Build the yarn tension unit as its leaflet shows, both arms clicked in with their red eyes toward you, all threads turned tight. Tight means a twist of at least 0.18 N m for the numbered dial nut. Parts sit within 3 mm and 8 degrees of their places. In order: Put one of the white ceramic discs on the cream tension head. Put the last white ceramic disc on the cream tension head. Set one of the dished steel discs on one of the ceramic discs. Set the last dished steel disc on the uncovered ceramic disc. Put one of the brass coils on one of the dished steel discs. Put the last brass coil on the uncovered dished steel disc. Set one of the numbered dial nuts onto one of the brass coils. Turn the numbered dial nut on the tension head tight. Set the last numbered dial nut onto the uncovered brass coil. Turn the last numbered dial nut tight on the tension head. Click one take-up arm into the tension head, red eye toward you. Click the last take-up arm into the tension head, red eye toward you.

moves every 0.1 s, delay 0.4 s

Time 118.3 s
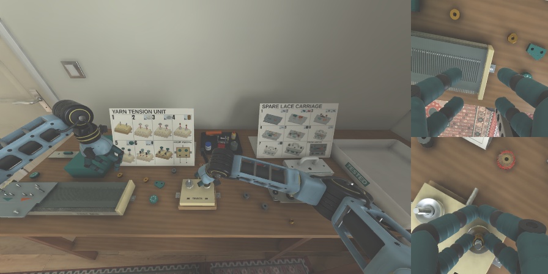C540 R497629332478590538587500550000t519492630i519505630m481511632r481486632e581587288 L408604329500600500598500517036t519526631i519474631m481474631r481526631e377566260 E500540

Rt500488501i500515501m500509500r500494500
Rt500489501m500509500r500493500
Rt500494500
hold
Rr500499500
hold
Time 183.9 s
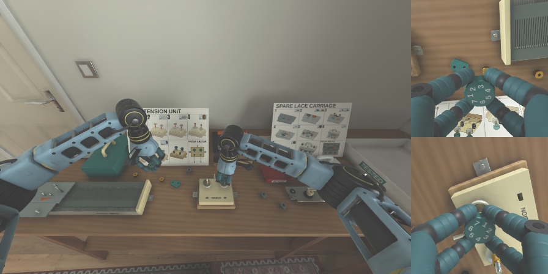C540 R517627330500600499456499410003t520491631i519510630m481513631r481488630e583580290 L447604329500600500401500512009t519513631i519487630m481487631r481515631e391568279 E500540

R499500500500533500500
R500500500500527500500
R500500499500520500500
R500500499500515500500
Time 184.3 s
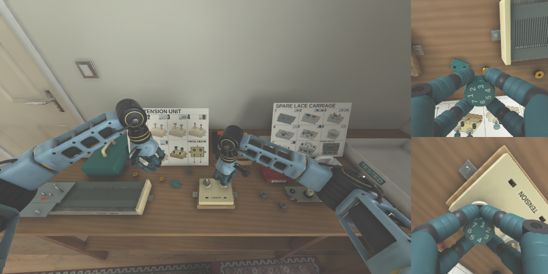C540 R517627329500600500425500434000t520492630i519508630m481514631r481488630e582581290 L447604329500600500401500512009t519513631i519487630m481487631r481515631e391568279 E500540

R500500499500513500500
R500500499501513500500
R500500499501513500500
R500500499500513500500
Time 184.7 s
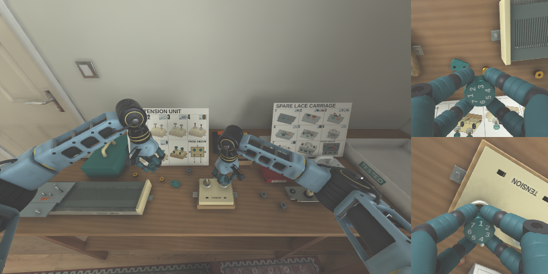C540 R517627330500600499411500455002t520491630i519508630m481512631r481489630e582582290 L447604329500600500401500512009t519513631i519487630m481487631r481515631e391568279 E500540

R500500499500513500500
R500501499500497500500
hold
hold
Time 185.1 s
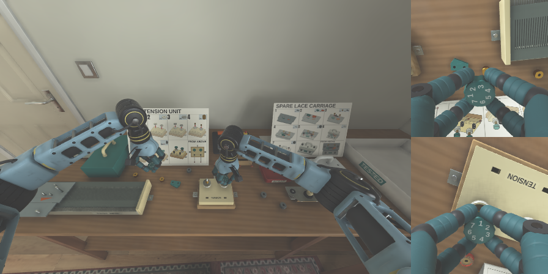C540 R517627330500600500405500469002t520490631i519508629m481512631r481490630e582583289 L447604329500600500401500512009t519513631i519487631m481487631r481515631e391568279 E500540

hold
hold
R500500499500511500500
R500500499500519500500
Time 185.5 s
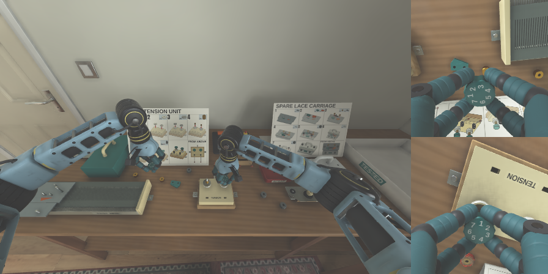C540 R517627330500600500407500464002t520491630i519509630m481512631r481489630e582583290 L447604329500600500401500512009t519513631i519487630m481487631r481515631e391568279 E500540

R500500499501519500500
hold
Rm500488495r500508496
hold
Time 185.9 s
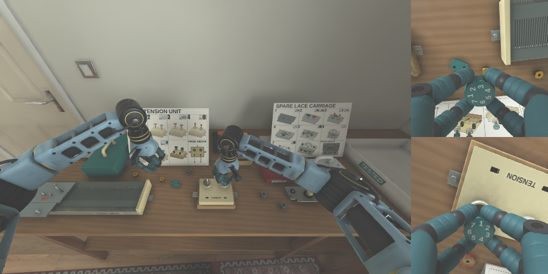C540 R517627330500600499404500472002t520490631i519508629m481512631r481490630e582583289 L447604329500600500401500512009t519513631i519487630m481487631r481515631e391568279 E500540

hold
Rt499504498i500496498m500494497r500504498
Rt500500501i500500501m500500501r500500501
Rt500498500i500502500m500502500r500498500
Rt500496500i500504500m500504500r500496500
Rt500490499i500511500m500509499r500490499
Rt499488499i500515501m500510499r500487500
Rt499492500i500516501m500505500r500486501
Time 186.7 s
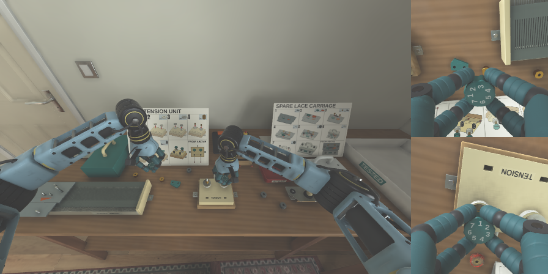C540 R517627330500600500402500481005t520488631i519509630m481515631r481488631e582583289 L447604329500600500401500512009t519513631i519487631m481487631r481515631e391568279 E500540

R501501499t499498500i500509501r500494501
Rt500501501i500501501r500500501
Rr500503500
hold
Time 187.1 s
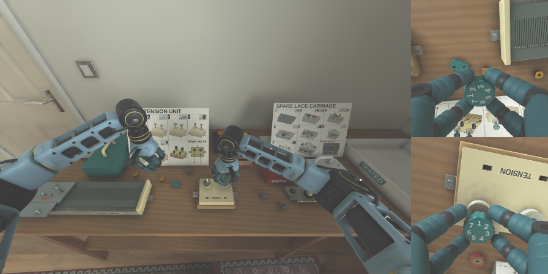C540 R517627330500600500402500482028t519477630i519522630m481523631r481477630e582583289 L447604329500600500401501512009t519513631i519487631m481487631r481515631e392568279 E500540

hold
Ri500499500
hold
R501495499t500499500i500501500m500501500r500499500 L508501500
R501486499i500501500 L521502501
R503474499 L537503503e523493521
R507462499501501500500e506477506 L550504505e532492526
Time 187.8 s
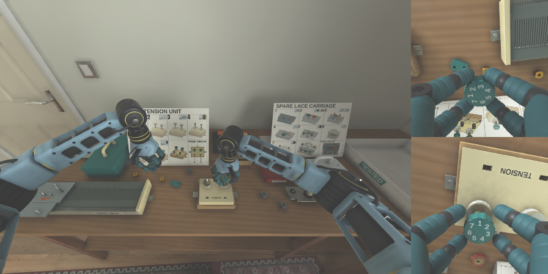C540 R517627330500600500402500482028t519478631i519522631m481522631r481478631e582583289 L447604329500600500401501512009t519513631i519487631m481487631r481515631e392568279 E500540

R517457499504502500500e517471502 L558504506
R531458499509504500500 L562504506501501500500t500497499m500506498
R544468498513505501500 L563505505i500504499r500494498
R554480498515506501500 L563507505t500496499m500507497
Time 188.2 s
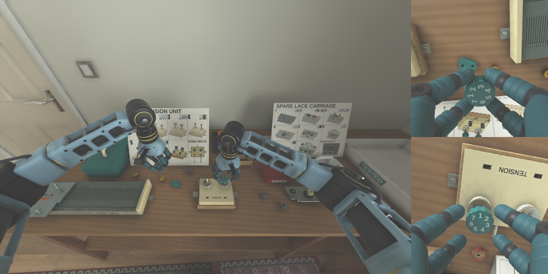C540 R518619330500600501402500482030t519477631i519523631m481523631r481477631e583580290 L458605330500600499401500512009t519513631i519487631m481487631r481515631e398567285 E500540

R559490498515506501500 L561512506
R561495498515507501500 L558519506
R560497498515506501500 L550523505
R558497498514506501500 L538524503
